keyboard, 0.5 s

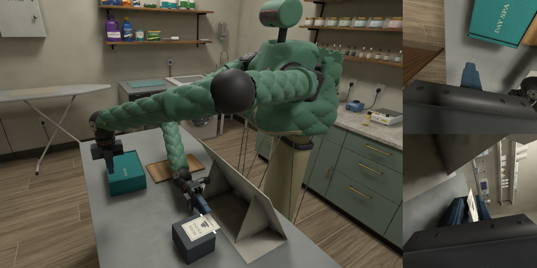R 39 636 631, 52 12 -85, 5 -99 -11, 28. L -347 540 755, 0 100 -1, 91 0 42, 0. Base. Camera 715, 1 44 90, 100 -3 0

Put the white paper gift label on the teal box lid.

R> d2 s4 x28
